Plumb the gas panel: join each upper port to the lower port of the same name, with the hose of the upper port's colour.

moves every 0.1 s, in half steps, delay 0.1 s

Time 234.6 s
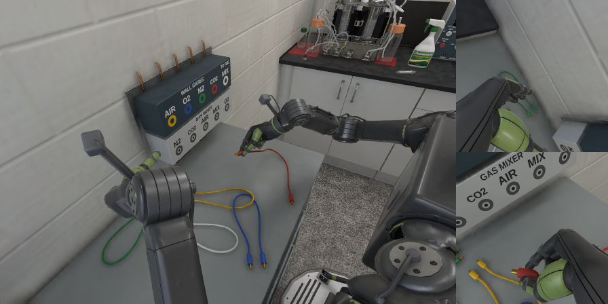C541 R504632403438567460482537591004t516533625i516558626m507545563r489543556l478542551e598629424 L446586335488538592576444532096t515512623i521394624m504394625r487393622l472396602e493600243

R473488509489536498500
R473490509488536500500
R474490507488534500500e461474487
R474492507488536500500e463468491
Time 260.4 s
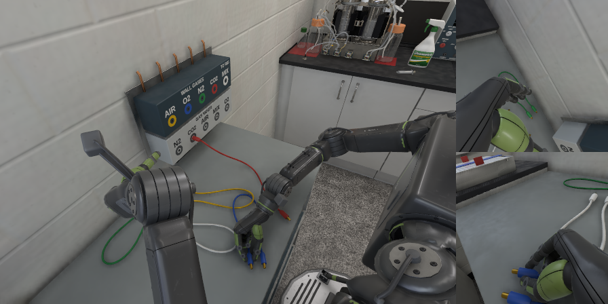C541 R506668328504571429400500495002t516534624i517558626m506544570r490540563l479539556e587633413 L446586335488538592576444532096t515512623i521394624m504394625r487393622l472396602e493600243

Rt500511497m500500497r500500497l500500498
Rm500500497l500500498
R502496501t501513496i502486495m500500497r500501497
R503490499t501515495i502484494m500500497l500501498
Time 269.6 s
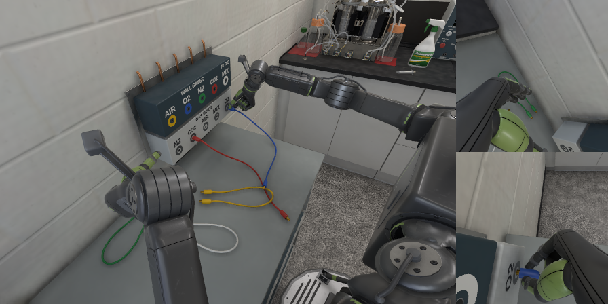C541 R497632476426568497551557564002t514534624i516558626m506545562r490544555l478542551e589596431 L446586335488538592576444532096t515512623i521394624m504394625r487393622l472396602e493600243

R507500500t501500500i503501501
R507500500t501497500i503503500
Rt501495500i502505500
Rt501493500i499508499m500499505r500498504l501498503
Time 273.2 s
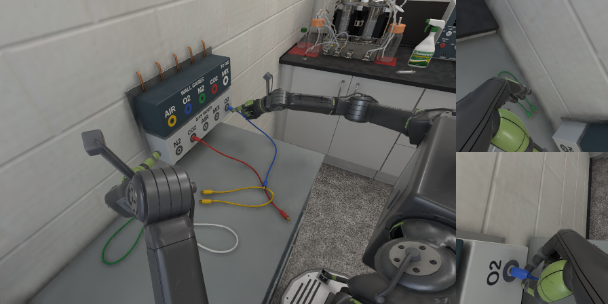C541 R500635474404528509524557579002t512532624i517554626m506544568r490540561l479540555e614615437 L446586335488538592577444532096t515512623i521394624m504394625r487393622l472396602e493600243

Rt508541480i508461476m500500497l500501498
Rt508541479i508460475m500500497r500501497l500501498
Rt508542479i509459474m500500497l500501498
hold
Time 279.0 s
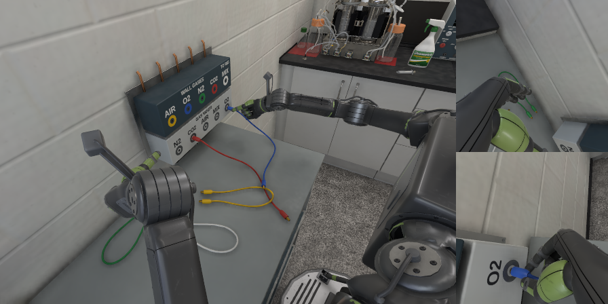C541 R500634474404528508524557579002t514532624i516555626m507544567r490540559l479541554e613618436 L446586335488538592576444532096t515512623i521394624m504394625r487393622l472396602e493600243

Rt506541479i509460475m500500497l500500498
Ri509459474m500501498r500501499l500501498
hold
Rm500501499r500501499
hold
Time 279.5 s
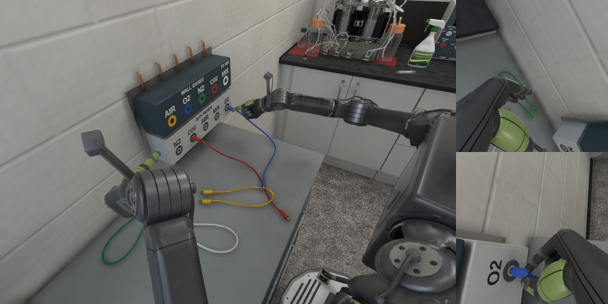C541 R500634474404528508523557579002t514533624i516555626m507545563r490541556l478542551e613618436 L446586335488538592576444532096t515512623i521394624m504394625r487393622l472396602e493600243

hold
R500498500r499502499
R500496500
R496494502
R491494503
R487492506
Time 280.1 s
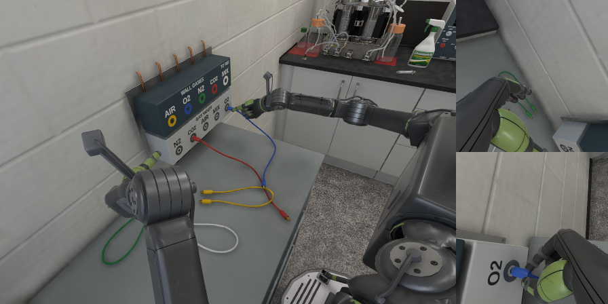C541 R500634474405529508524557579002t513533624i516555626m507545563r490543556l478542551e613618436 L446586335488538592577444532096t515512623i521394624m504394625r487393622l472396602e493600243

R483492508
R479492510
R476490511
R474490511
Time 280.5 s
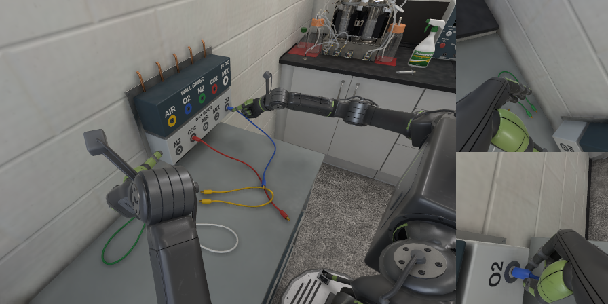C541 R500634475405529508524557579002t510533624i516555626m507545563r490543555l478542551e611618436 L447586335488537592577445532096t515512623i521394624m504394625r487393622l472396602e493600243

R472490510
hold
hold
hold
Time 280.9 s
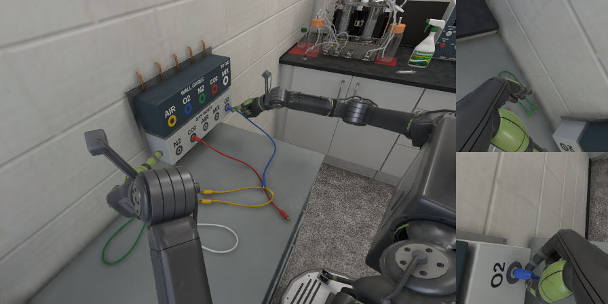C541 R499634475405529508524557578002t507534623i516555626m507545563r490543555l478542551e610617435 L447585335488537592577445532096t515512623i521394624m504394625r487393622l472396602e493600243

R478492505
R482492502
R484492499e497492501
R488490497
R485488497
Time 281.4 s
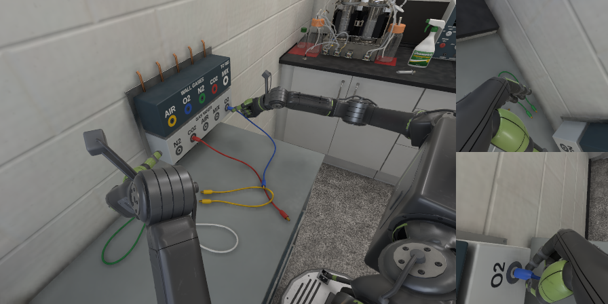C541 R499634475405529509525557578001t507534623i516556626m507545563r490543555l478542551e611617436 L447586335488538592577444532096t515512623i521394624m504394625r487393622l472396602e493600243

R479486499
R476486501
R471486505
R468488505
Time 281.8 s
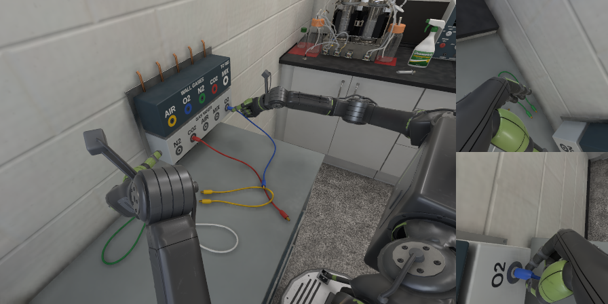C541 R499633475405530509525557578001t506534623i516556626m507545563r490543555l478542551e611616436 L447586335488538592577445532096t515512623i521394624m504394625r487393622l472396602e493600243

R468490505
hold
hold
hold
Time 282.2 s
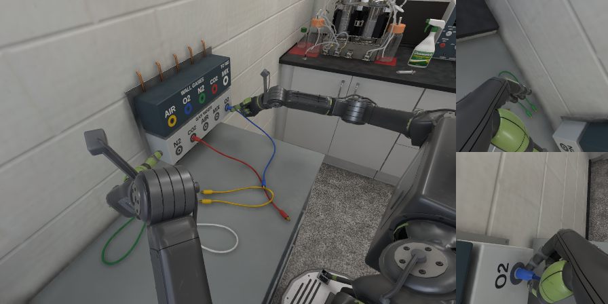C541 R498633476405530509525557578001t503534622i516555626m507545563r490543555l478542551e609616435 L447585335488537592577445532096t515512623i521394624m504394625r487393622l472396602e493600243

R473492502
hold
R471490500
R467490500
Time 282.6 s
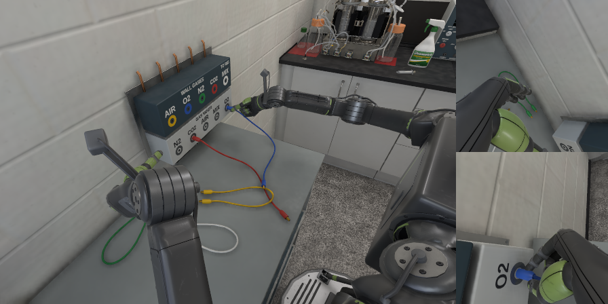C541 R498633476405530509525557578001t503534622i516555626m507545563r490543555l478542551e609616435 L447585335488537592577445532096t515512623i521394624m504394625r487393622l472396602e493600243

hold
R467490500
hold
hold
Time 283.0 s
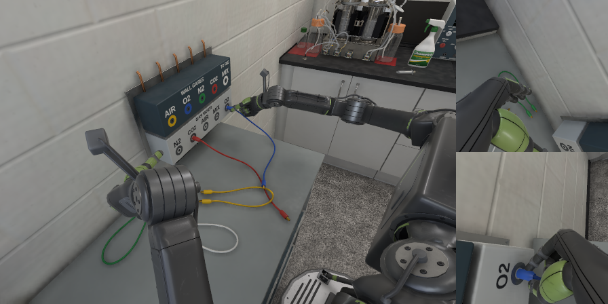C541 R498633476405530509526557578001t502535622i516555626m507545563r490543555l478542551e608616435 L447585335488537592577445532096t515512623i521394624m504394625r487393622l472396602e493600243

R474492500
R479492499
R489494498
R500496496
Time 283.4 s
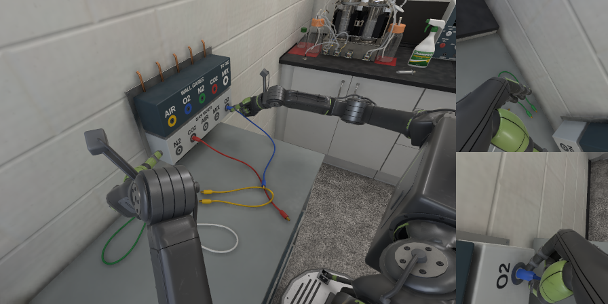C541 R498633476405530509525557578000t502535622i516555626m507545563r490543555l478542551e608616435 L447586335488538592577445532096t515512623i521394624m504394625r487393622l472396602e493600243

R503498495
R506498494t516540480i509457473
R506496494
R505496496
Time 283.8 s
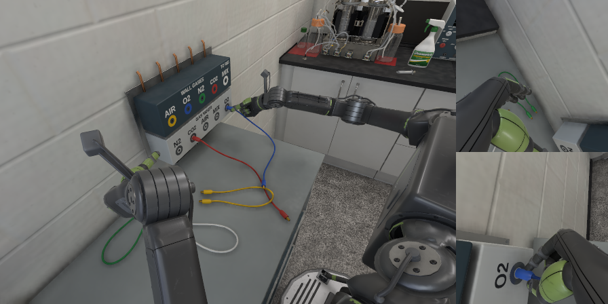C541 R498633476405529509524557579001t504534623i517555626m507545563r490543555l478542551e611617436 L445586335488538592576444533096t515512623i521394624m504394625r487393622l472396602e493600242

hold
hold
R506496499500500500500 B500500500
hold
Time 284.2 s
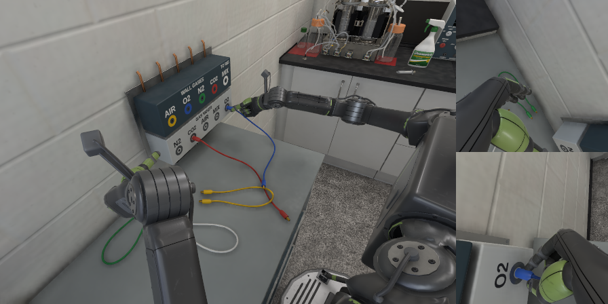C541 R498633476405529509524557579001t504535623i517556626m507545563r490543555l478542551e611617436 L446586335488538592576444532096t515512623i521394624m504394625r487393622l472396602e494600242

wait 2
Rt515540480
Rt514533486i507465481m500500502r500499502l500499501
Rt512513496i502488494m500499506r501497503l501497503
Rt511494501i499509499m500497508r500498508l501498507
R504496498t511491501i498514499m500499509r500498508l501499508
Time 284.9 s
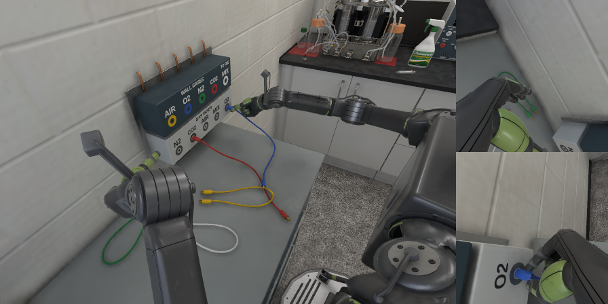C541 R498633476405529509525557579002t505533623i517555626m507544565r490542557l478541552e611617436 L446586335488538592576444533096t515512623i521394624m504394625r487393622l472396602e494600242

Rt510491501i497515499m500500503l500500506
Ri499509500m500500502r500500502
Rt500499500i500502500m499501502r500500501l500500502
hold
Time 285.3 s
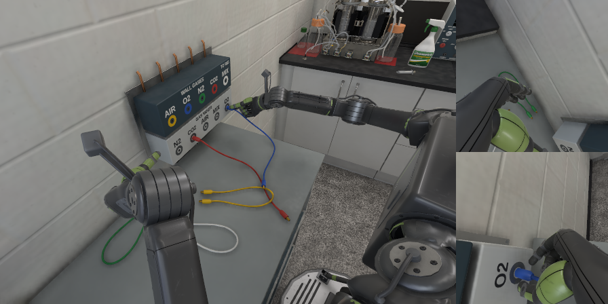C541 R499633476405529509524557579018t517524624i515571625m507543573r490540565l479539560e611617436 L446586335488538592576444532096t515512623i521394624m504394625r487393622l472396602e493600242

Rr500500501
hold
R510494499l501500500
R519488500499498502500
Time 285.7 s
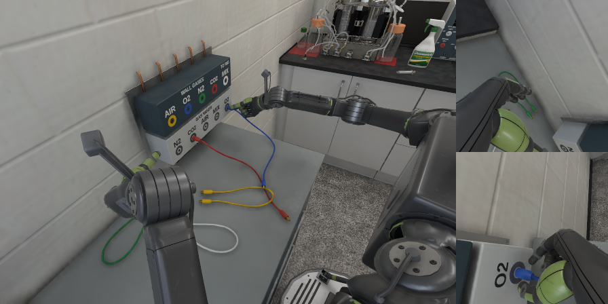C541 R499632475405529509524557579017t516525624i515570625m506544574r490540566l479539561e612617436 L446586335488538592576444532096t515512623i521394624m504394625r487393622l472396602e494600242

R533482500
R547474497l500500499
R560472491
R564474486
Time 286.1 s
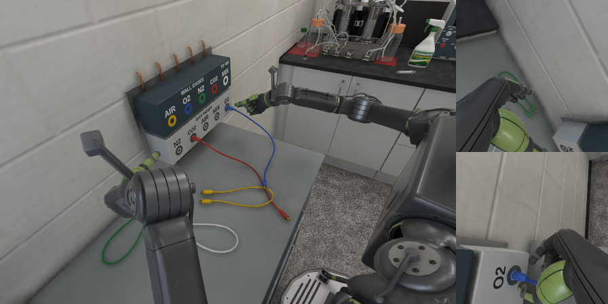C541 R506628475404528508523557579017t516525624i515570625m506544574r490540566l479539560e617616438 L446586335488538592576444532096t515512623i521394624m504394625r487393622l472396602e494600242

R552480486
R535484489e533488507
R518492495e517492504
Re504498500
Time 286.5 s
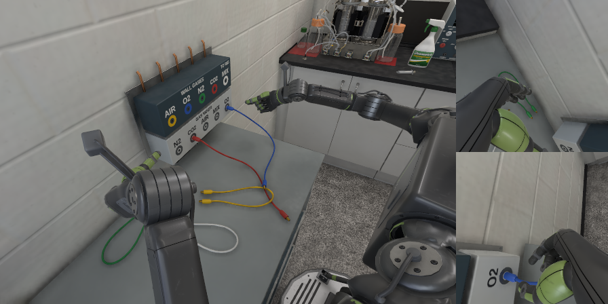C541 R516625473404528508523557579017t516525624i515570625m506544574r490540566l479539560e628614440 L446586335488538592576444532096t515512623i521394624m504394625r487393622l472396602e493600242

R503500499
hold
hold
R501496491501498498500
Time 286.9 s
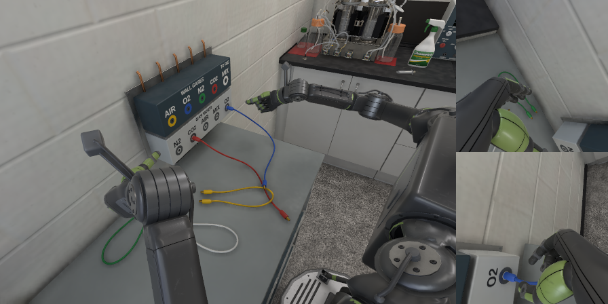C541 R516625472404528508523557579017t516525624i515570625m506544574r490540566l479539560e629614440 L446586335488538592576444533096t515512623i521394624m504394625r487393622l472396602e493600242

R498496482502498497500
R491496463505496492500
R485496445508494488500
R479498425511492486500
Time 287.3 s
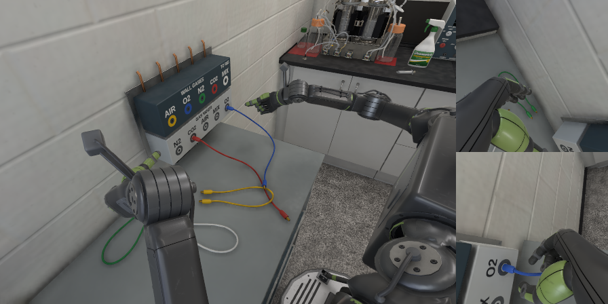C541 R514625465406533506524553581017t516525624i515570625m506544574r490540566l479539560e626615440 L446586335488538592576444533096t515512623i521394624m504394625r487393622l472396602e493600242

R475502410514490483500e457496496
R473504402515488481500e449494494
R474508400515486481500e444496490
R474512400515486481500
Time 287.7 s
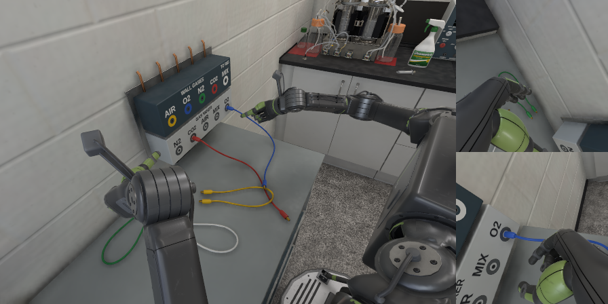C541 R509626447410544503523542587017t516525624i515570625m506544574r490540566l479539560e619614439 L446586335488538592576444533096t515512623i521394624m504394625r487393622l472396602e493600242

R475514403517486480500
R474516404518486483500
R474518404518486483500e435498475
R475522406518486483500
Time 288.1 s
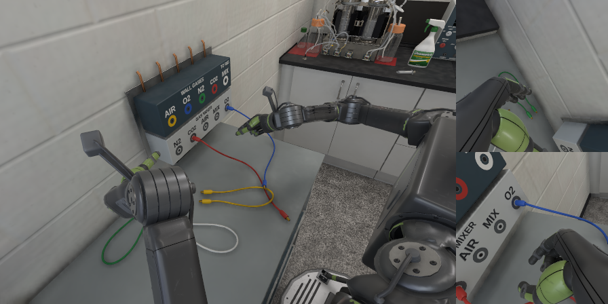C541 R503630426417556500519528594017t516525624i515570625m506544574r490540566l479539560e605615435 L446586335488538592576444533096t515512623i521394624m504394625r487393622l472396602e493600243

R476522408519484486500
R477528407519484486500e438506460
R475530406519484486500e436502456
R473534413518486488500e439504454
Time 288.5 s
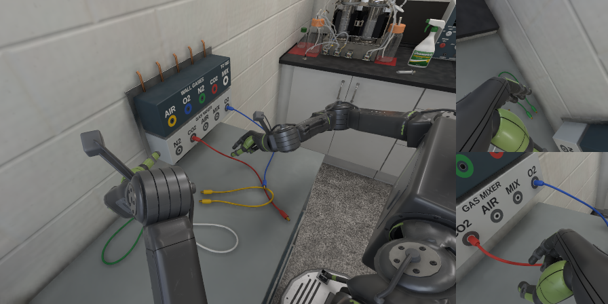C541 R497637403425566500509510599017t516525624i515570625m506544574r490540566l479539560e588615425 L446586335488538592576444533096t515512623i521394624m504394625r487393622l472396602e493600243

R468540424516486489500e446508451
R461550442512490493500e455512452
R457556463508494495500
R455558481504496498500
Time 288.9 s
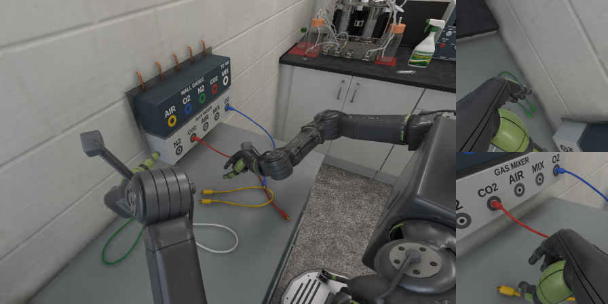C541 R488649390429571501501500600017t516525624i515570625m506544574r490540566l479539560e578618415 L446586335488538592576444533096t515512623i521394624m504394625r487393622l472396602e493600243

R458554495
R468542501
R481524500
R491510499
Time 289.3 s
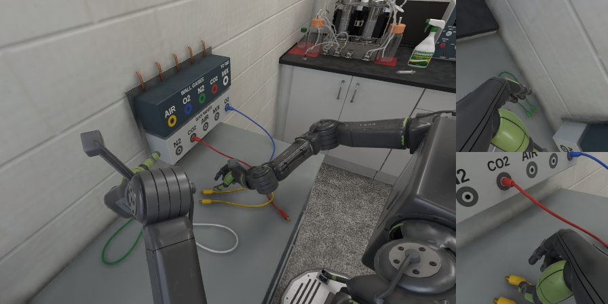C541 R481658389429571501501500600017t516525624i515570625m506544574r490540566l479539560e576621409 L446586335488538592576444533096t515512623i521394624m504394625r487393622l472396602e493600243

hold
hold
R493506503
R485516505500498500500
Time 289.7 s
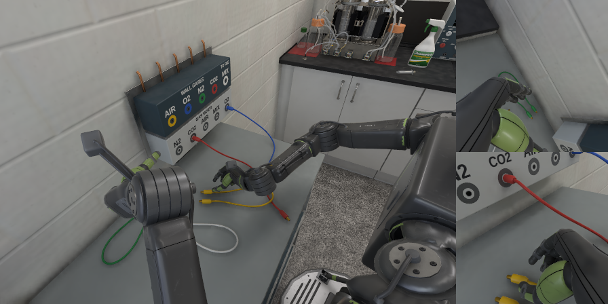C541 R479659390429571500501500600017t516525624i515570625m506544574r490540566l479539560e575622408 L446586335488538592576444532096t515512623i521394624m504394625r487393622l472396602e493600243

R478526505e488500482
R476532504
R482530502
R493526500
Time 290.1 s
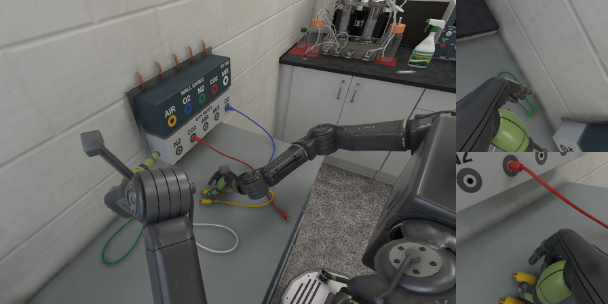C541 R474666390429571500500500600017t516525624i515570625m506544574r490540566l479539560e573623404 L446586335488538592576444533096t515512623i521394624m504394625r487393622l472396602e493600243

R502516501
R503510499
hold
R503502499t499503500i500498500
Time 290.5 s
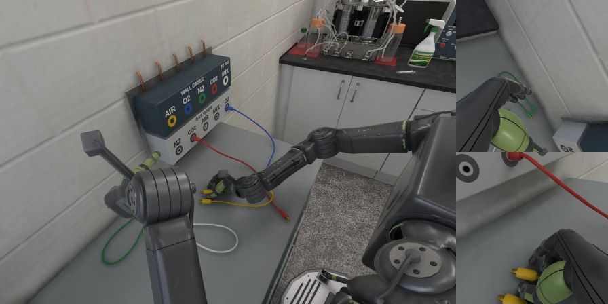C541 R474669390429571500500500600017t516525624i515570625m506544574r490540566l479539560e573625403 L446586335488538592576444533096t515512623i521394624m504394625r487393622l472396602e493600243

Rt501515496i502485496m500500498r500501498l500500498
Rt502527491i504473491m500500497r500500497
Rt502526491i504475491m500500497r500500497l501500497
R503500499t501517494i502485494m500500497r500500497
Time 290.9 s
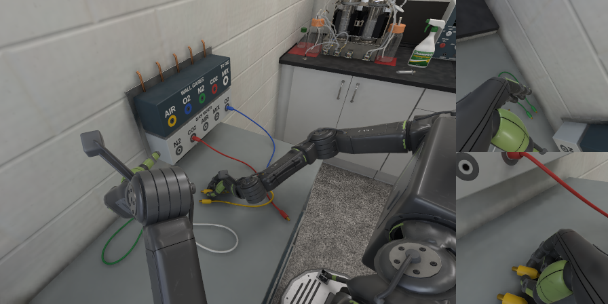C541 R474669390429571500500500600002t517534622i518559623m506544572r490540564l479539558e573625402 L446586335488538592576444532096t515512623i521394624m504394625r487393622l472396602e493600243

R503504499t500509498i499492498m500500497r500500497l501501497
Rt499504499i497496499m500500497r500500497
Rt499507498i499493498m500500497r500500497l500500498
Rt499510497i500489497m500500497r500500497l500500498
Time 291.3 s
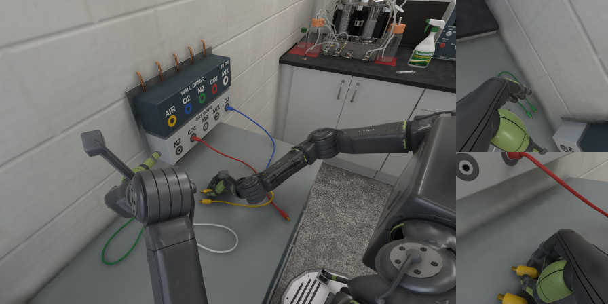C541 R474669390429570500500500600003t517535622i517561624m506544568r490540560l479540555e573625402 L446586335488538592576444532096t515512623i521394624m504394625r487393622l472396602e493600243

Rt500513496i502487496m500500497l500500498
Rt500515495i502485495m500500497r500501498l500501498
R504506500t501517494i503483493m500500497l500501498
Rm500501498r500501499
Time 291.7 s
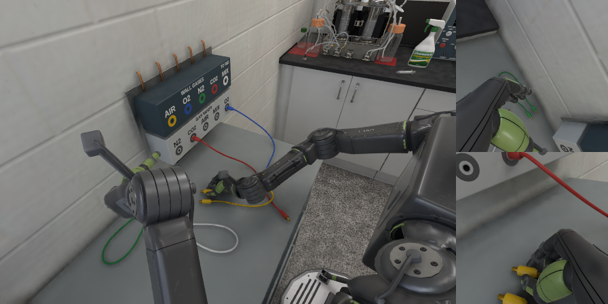C541 R474669390429570500500499600002t517536622i517560624m506544565r490541558l479541552e573625402 L446586335488538592576444532096t515512623i521394624m504394625r487393622l472396602e493600243

R504504500i502482493r499501499l500501499
R503500499
R503496499
R503492499t501518494r500502499
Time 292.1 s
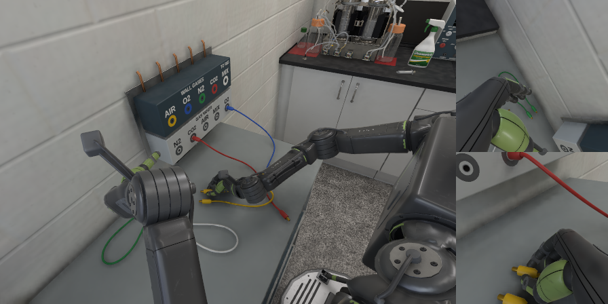C541 R474669390429571500500500600002t517535623i516560624m506545563r490542557l478542551e573625402 L446586335488538592576444533096t515512623i521394624m504394625r487393622l472396602e493600243

R504490500
Rt500511497i502489497
Rt500505499i501494499m500500499
hold
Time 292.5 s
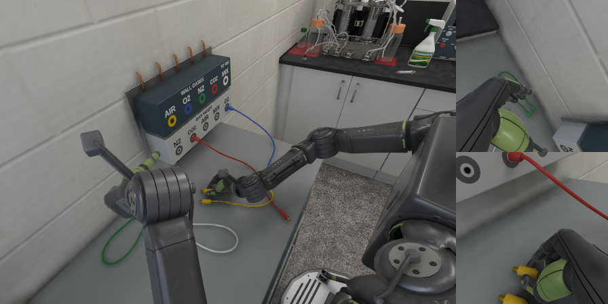C541 R474668390429571500500500600002t516536623i516561624m506545563r490543556l478542551e573624403 L446586335488538592576444532096t515512623i521394624m504394625r487393622l472396602e493600243

Ri501493498
Rt500508498i501491498
hold
hold
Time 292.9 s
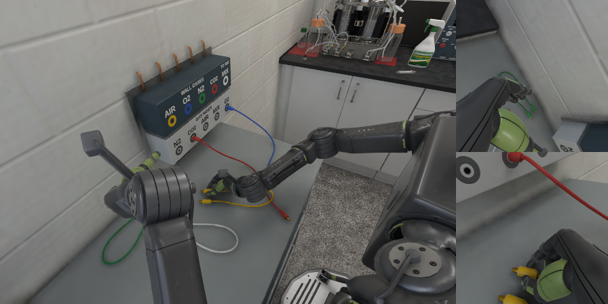C541 R474668390429571500500500600003t515535624i516561625m506545562r490543556l478542551e573624403 L446586335488538592576444532096t515512623i521394624m504394625r487393622l472396602e493600243

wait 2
Rt501508498m500500501
Ri501492498
hold
Ri501492497
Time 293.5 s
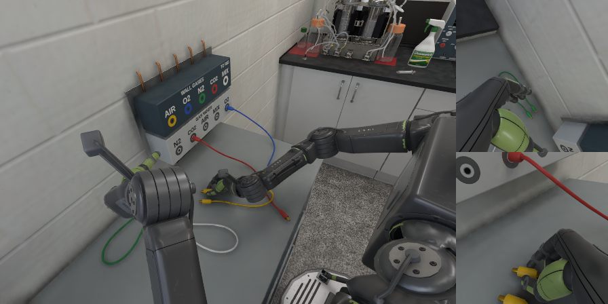C541 R474668390429571500500500600003t515535624i515561626m506545562r490543556l478542551e573624403 L446586335488538592576444532096t515512623i521394624m504394625r487393622l472396602e493600243

hold
hold
hold
hold
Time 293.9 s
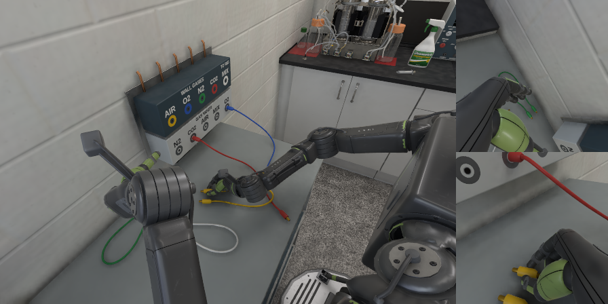C541 R474668390429571500500500600003t515535624i516561625m506545563r490543556l478542551e573624403 L446586335488538592576444532096t515512623i521394624m504394625r487393622l472396602e493600243

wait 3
R502490501
R502482501
R503472499e494484506
R503466499t502508498
R503470499
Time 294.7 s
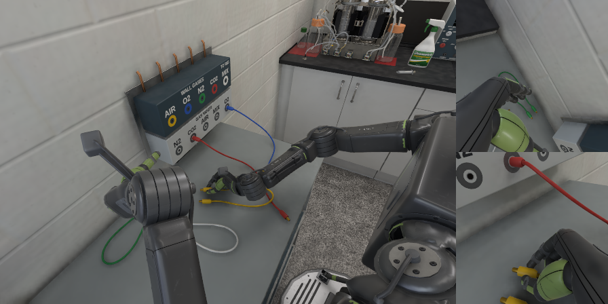C541 R474664390429571500500500600003t515535624i516561625m506545563r490543556l478542551e572622404 L446586335488538592576444532096t515512623i521394624m504394625r487393622l472396602e493600243

R502478501
hold
hold
hold
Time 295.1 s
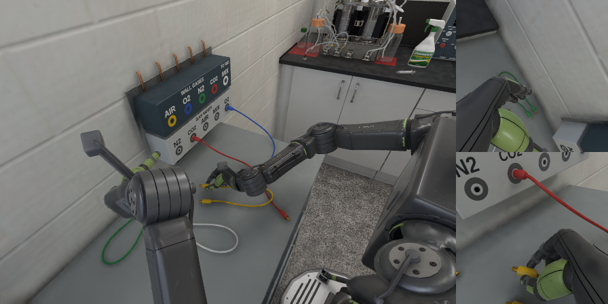C541 R473660390429571500500500600003t516535624i516561625m506545563r490543556l478542551e572621405 L446586335488538592576444532096t515512623i521394624m504394625r487393622l472396602e493600243

hold
R503504499
R503512499
R504522500
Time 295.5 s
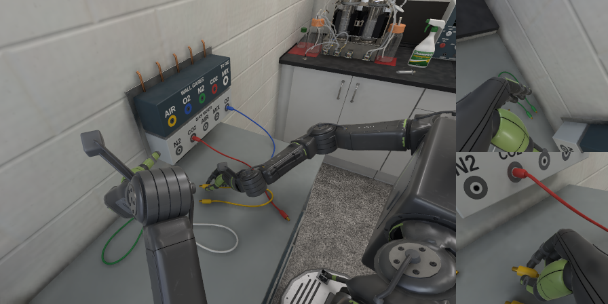C541 R473662390429571500500500600003t516535624i516561625m506545563r490543556l478542551e572621404 L446586335488538592576444532096t515512623i521394624m504394625r487393622l472396602e493600243

R504528500
R504526498
R504518498
hold
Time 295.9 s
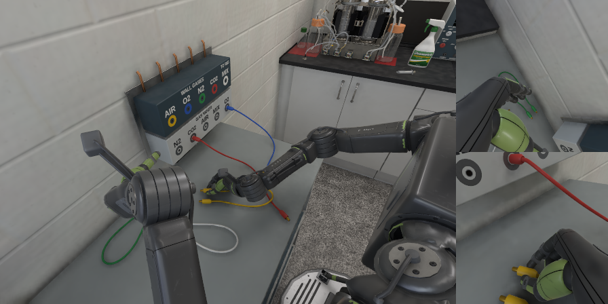C541 R474667390429571500500500600003t516535624i516561625m506545563r490543556l478542551e573624403 L446586335488538592576444533096t515512623i521394624m504394625r487393622l472396602e493600243

hold
hold
R502498501t500504499i500496499
Rt499500500i500499500
Rt500498500i500502500
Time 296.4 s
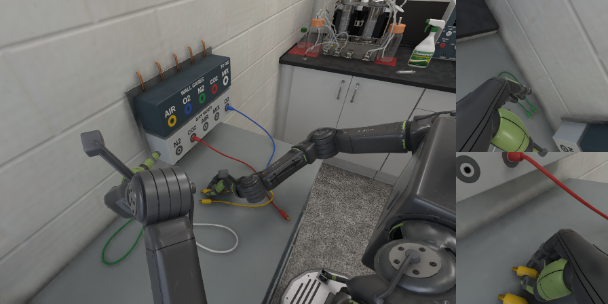C541 R474668390429571500500500600003t516535624i516561625m506545563r490543556l478542551e573625403 L446586335488538592576444532096t515512623i521394624m504394625r487393622l472396602e493600243

Rt500496500i500504500
Rt500491500i500508500m500500502r500499502l500499501
Ri500506500m500497504r500500504l500500503
Rm500500505r500499504l500499504
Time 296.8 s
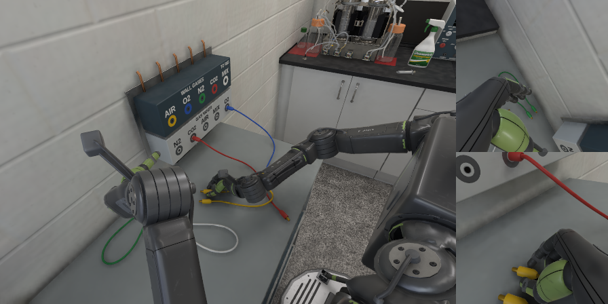C541 R474668390429571500500500600013t516528625i515567625m506545564r490543557l478541552e573625403 L446586335488538592576444532096t515512623i521394624m504394625r487393622l472396602e493600243

Rt499498500m500500506r500497504l501497504
Rm500500506r500497504l501498505
Rm500500502r500499505
R507492500m500500502
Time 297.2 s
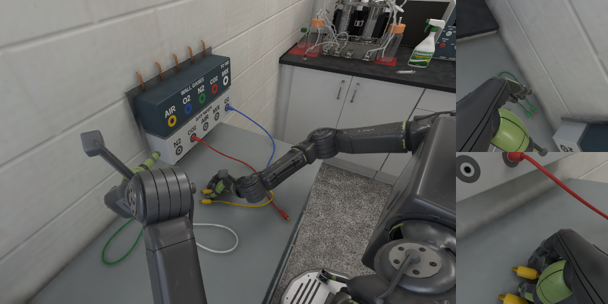C541 R474668390429571500500500600017t515524625i516569625m506543570r490540562l479539557e573625403 L446586335488538592576444532096t515512623i521394624m504394625r487393622l472396602e493600243

R513484501501500503500m500500502r500500502l500500501e502490511
R522472502m500500502r500500501l500500501
R529462502m500500502
R529460502
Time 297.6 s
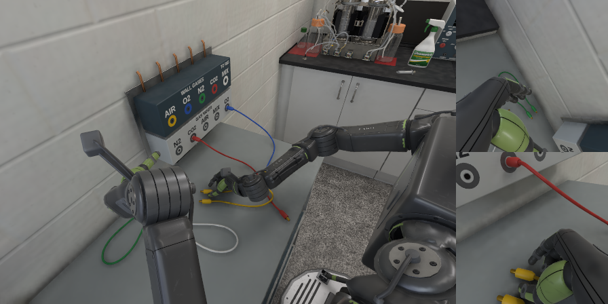C541 R476665390429570500500500600017t515524625i516569625m506543573r490540565l478539559e574623405 L446586335488538592576444532096t515512623i521394624m504394625r487393622l472396602e493600243

R525466502
R516480501
hold
R503496499
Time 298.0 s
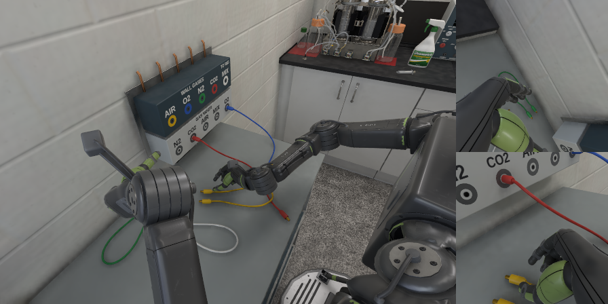C541 R481659390429570500500500600017t515524625i516569625m506543574r490540566l478539560e576622410 L446586335488538592576444532096t515512623i521394624m504394625r487393622l472396602e493600243

hold
hold
R493506500
R481516500498502499500
R474526500498504499500
